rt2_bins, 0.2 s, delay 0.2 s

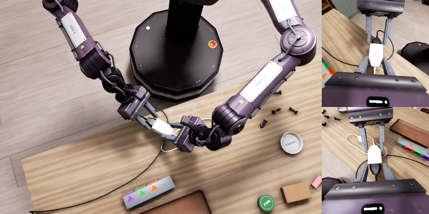R 590 2 66, 29 68 -67, 95 -27 14, 42. L 609 71 66, -8 -68 -73, -96 26 -14, 41. Camera 881 65 1236, -28 -3 -96, -25 97 4

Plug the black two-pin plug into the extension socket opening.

0 126 118 125 128 128 128 157 128 128 128 128 128 128 182
